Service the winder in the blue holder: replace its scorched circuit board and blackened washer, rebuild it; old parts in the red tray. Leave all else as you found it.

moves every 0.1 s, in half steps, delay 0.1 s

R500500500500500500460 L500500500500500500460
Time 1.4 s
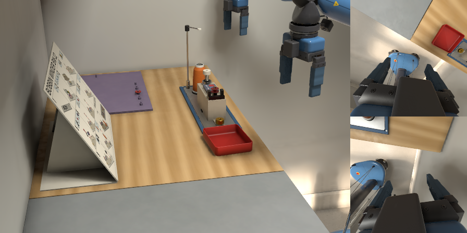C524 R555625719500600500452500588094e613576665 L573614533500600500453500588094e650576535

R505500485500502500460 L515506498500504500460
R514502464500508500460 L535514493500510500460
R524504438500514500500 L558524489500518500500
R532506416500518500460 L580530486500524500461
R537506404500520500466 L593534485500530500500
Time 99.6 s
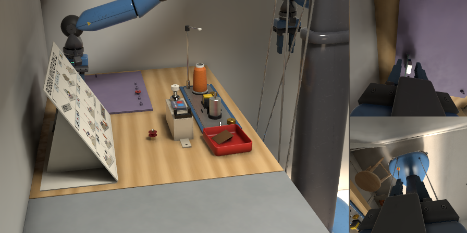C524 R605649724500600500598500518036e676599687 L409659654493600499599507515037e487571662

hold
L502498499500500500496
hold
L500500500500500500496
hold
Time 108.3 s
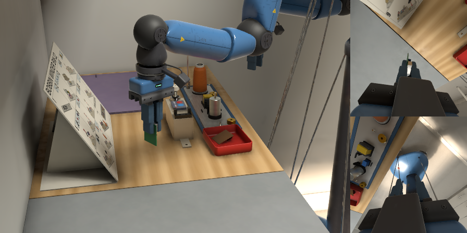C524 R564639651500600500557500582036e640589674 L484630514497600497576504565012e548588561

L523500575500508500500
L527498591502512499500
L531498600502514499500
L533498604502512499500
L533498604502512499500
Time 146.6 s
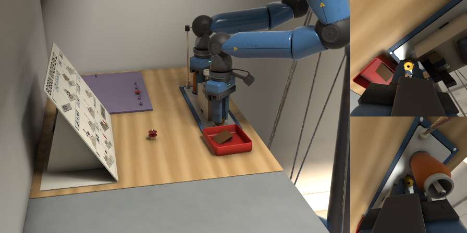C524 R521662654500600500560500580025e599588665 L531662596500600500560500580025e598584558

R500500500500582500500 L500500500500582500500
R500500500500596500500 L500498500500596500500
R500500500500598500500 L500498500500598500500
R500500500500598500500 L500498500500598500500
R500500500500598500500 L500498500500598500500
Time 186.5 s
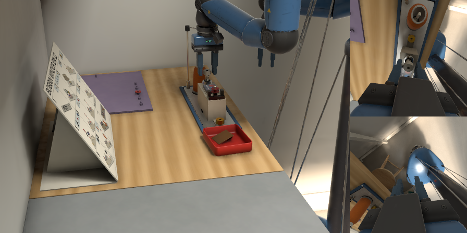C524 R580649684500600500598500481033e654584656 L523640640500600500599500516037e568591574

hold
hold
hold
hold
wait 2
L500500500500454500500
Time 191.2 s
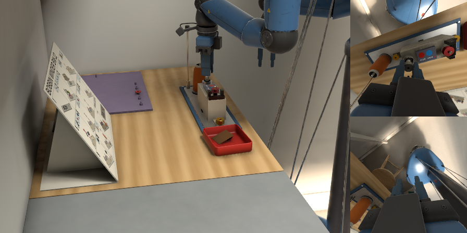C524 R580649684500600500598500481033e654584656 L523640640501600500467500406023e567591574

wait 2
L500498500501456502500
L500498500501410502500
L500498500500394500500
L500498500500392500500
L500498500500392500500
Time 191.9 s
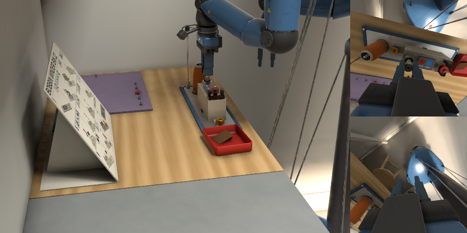C524 R580649684500600500598500481033e654584656 L523640640500600500529500404023e568591574

L500498500500392500500
L500498500500394500500
L500498500500394500500
L500498500500392500500
L500498500500392500500
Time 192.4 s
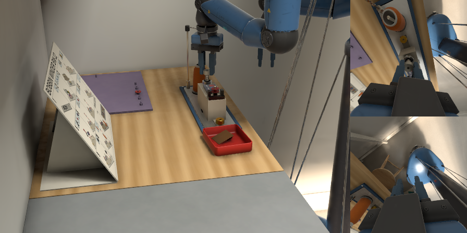C524 R580649684500600500598500481033e654584656 L523639640500600500597500475023e568591574

L502498499500392500500
L502498499500392500500
L502498499500392500500
L502498499500394500500
L502498499500394500500
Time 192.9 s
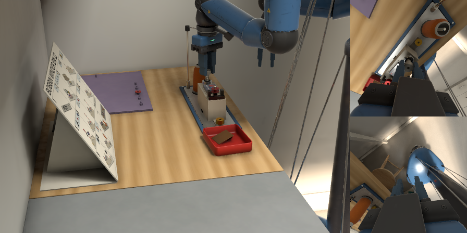C524 R580649684500600500598500481033e654584656 L523639640500600500571500570023e568591574

L502498499500392500500
L502498499500392500500
L502498499500392500500
L502498499500392500500
L502500499500394500500
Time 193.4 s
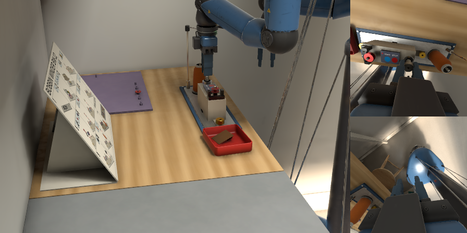C524 R580649684500600500598500481033e654584656 L523639640500600500477500597023e568591574

L502500499500394500500
L502498499500398500511
L502500499500434500500
L502500499500480500500
L502500499500538500500
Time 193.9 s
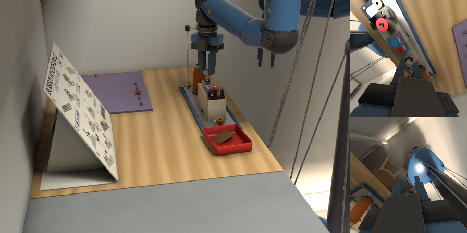C524 R580649684500600500598500481033e654584656 L523639640500600500414500552023e568591574

L500498500500584500500
L500498500500604500500
L498500501500606500500
L498500501500608500500
L500500500500608500500
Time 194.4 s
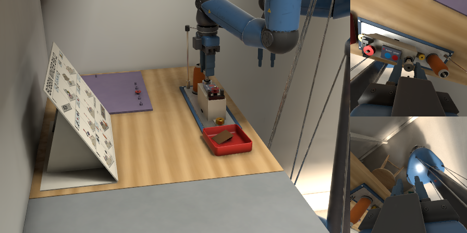C524 R580649684500600500598500481033e654584656 L523639640500600500480500598034e568591574

L500500500500606500500
L500500500500606500500
L500498500500608500500
L502498499500608500500
L500500500500606500500
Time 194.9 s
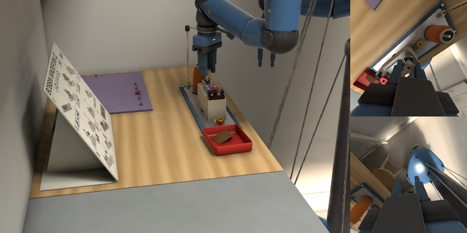C524 R580649684500600500598500481033e654584656 L523639640500600500573500568034e568591574

L500500500500608500500
L500500500500608500500
L500500500500606500500
L500500500500606500500
L500500500500608500500
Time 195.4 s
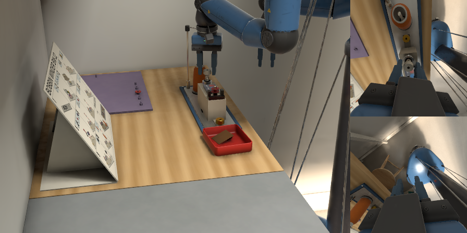C524 R580649684500600500598500481033e654584656 L523639640500600500596500474034e568591574

L501500502501608502500
L501498502501608502500
L502498499500608500500
L499500498500606500500
L500500500500606500500
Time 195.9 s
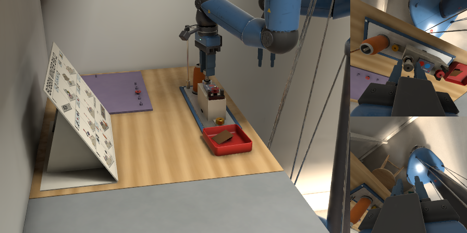C524 R580649684500600500598500481033e654584656 L524639640501600500527500404034e568591574

L500500500500600500466
L500500500500566500500
L500500500500528500500
L500498500500508500500
hold
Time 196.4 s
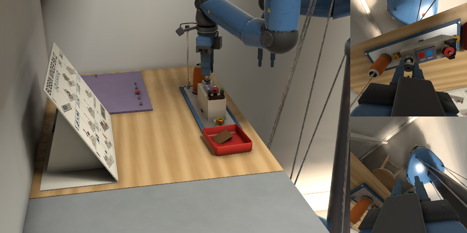C524 R580649684500600500598500481033e654584656 L523639640501600500467500406023e568591574

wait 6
L500496500
hold
hold
L500496500500454500500
L500496500500408500500
L500496500500394500500
L500496500500394500500
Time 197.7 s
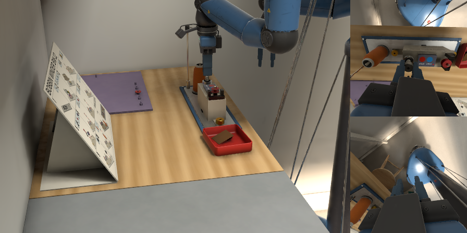C524 R580649684500600500598500481033e654584656 L523639640501600500510500401022e568591574

L500496500500394500500
L500496500500392500500
L500496500500392500500
L499496498500392500500
L501496497500392500500
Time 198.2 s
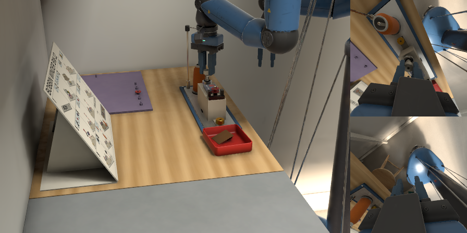C524 R580649684500600500598500481033e654584656 L523639640500600501590500457022e568591574

L501496497500394500500
L502496499499394498500
L502496499499392498500
L502496499500392500500
L502496499500392500500
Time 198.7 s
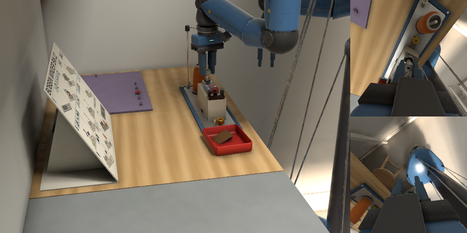C524 R580649684500600500598500481033e654584656 L523639640499600500584500554022e568591574

L502496499499394498500
L502496499500394500500
L502496499500392500500
L502496499502392499500
L502496499502392499500
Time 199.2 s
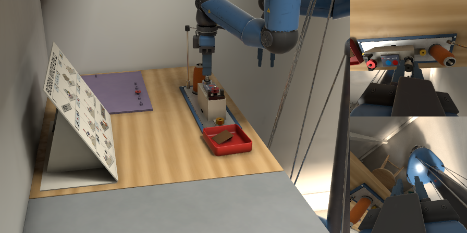C524 R580649684500600500598500481033e654584656 L523639640499600500497500600022e568591574

L502496499500392500500
L502496499500394500500
L502496499500400500512
L502496499500434500500
L502496499500480500500
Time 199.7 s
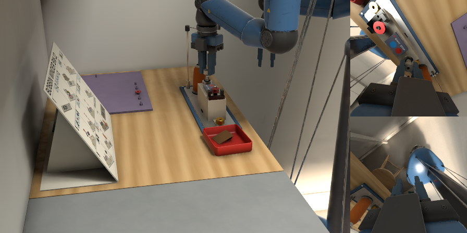C524 R580649684500600500598500481033e654584656 L523639640500600499417500555022e568591574

L502496499500538500500
L502496499500584500500
L503496501500604500500
L500498500500608500500
L500500500500608500500
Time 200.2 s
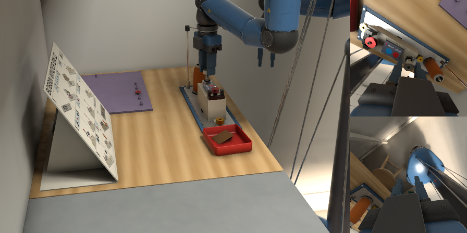C524 R580649684500600500598500481033e654584656 L524639640500600500460500592034e568591574

L500500500500606500500
L500500500500606500500
L500500500500608500500
L500500500500608500500
L500500500500606500500
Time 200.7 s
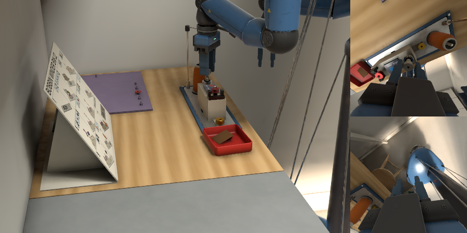C524 R580649684500600500598500481033e654584656 L523639640499600500558500582034e568591574

L500500500500606500500
L500500500500608500500
L500500500500608500500
L500500500500606500500
L500498500500608500500
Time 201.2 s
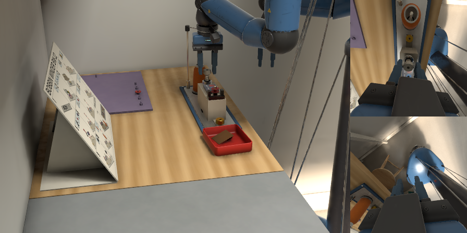C524 R580649684500600500598500481033e654584656 L523639640500600501600500493034e568591574

L502498499500608500500
L500500500500608500500
L500500500500608500500
L500500500501606502500
L500500500501606502500
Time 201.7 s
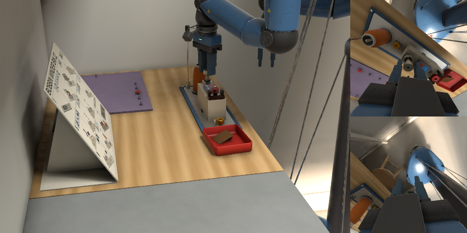C524 R580649684500600500598500481033e654584656 L523639640501600500546500411034e568591574

L500500500500606500500
L500498500500600500466
L500498500500566500500
L500500500500528500500
L500500500500508500500
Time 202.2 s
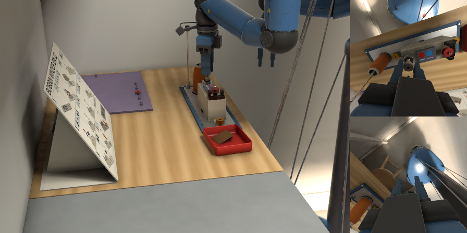C524 R580649684500600500598500481033e654584656 L523639640501600500468500405025e568591574

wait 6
L500502500
hold
hold
L500502500500456500500
L500502500500410500500
L500502500500394500500
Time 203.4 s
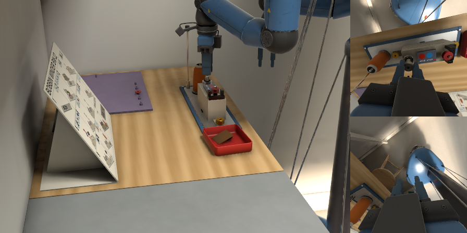C524 R580649684500600500598500481033e654584656 L523639640501600500489500401024e568591574

L500502500500390500500
L500502500500390500500
L500502500500392500500
L500502500500392500500
L502502499500390500500
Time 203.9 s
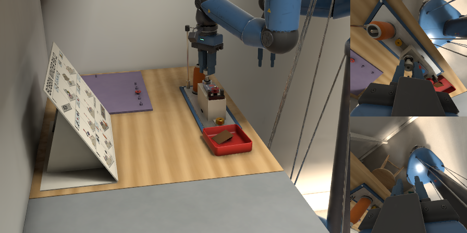C524 R580649684500600500598500481033e654584656 L523639640500600501579500438024e568591574

L502502499500390500500
L502502499500392500500
L502502499500392500500
L502502499500392500500
L502502499500390500500
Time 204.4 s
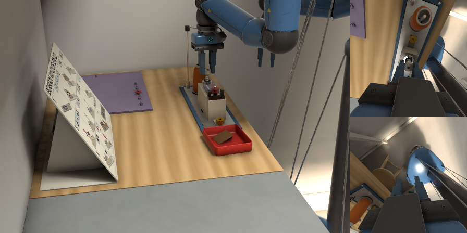C524 R580649684500600500598500481033e654584656 L523639640499600500594500535024e568591574

L502502499500390500500
L502502499500392500500
L502502499500392500500
L502502499500390500500
L502502499500392500500
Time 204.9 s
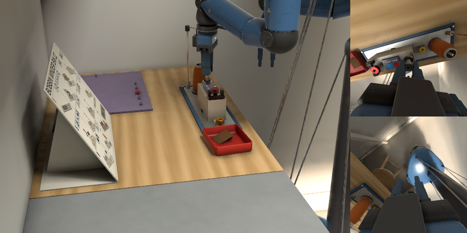C524 R580649684500600500598500481033e654584656 L523639640499600500518500598024e568591574

L502502499500392500500
L502502499500392500500
L502502499500390500500
L502502499500398500510
L502502499500432500500
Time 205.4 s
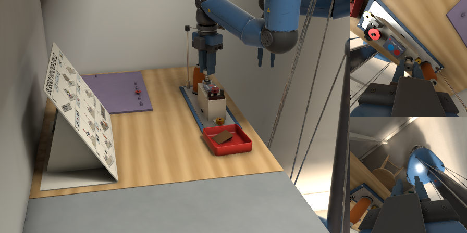C524 R580649684500600500598500481033e654584656 L523639640500600499426500567024e567591574

L502502499500478500500
L502502499500536500500
L502502499500584500500
L500500500500604500500
L500500500500606500500
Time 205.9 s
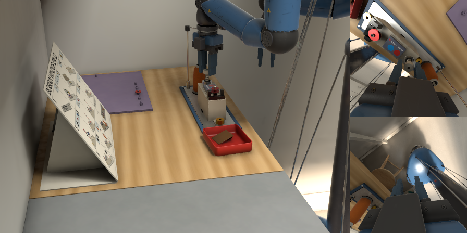C524 R580649684500600500598500481033e654584656 L524639640500600499443500582034e568591574

L500500500500606500500
L500500500500608500500
L500500500500608500500
L500500500500606500500
L500498500500606500500
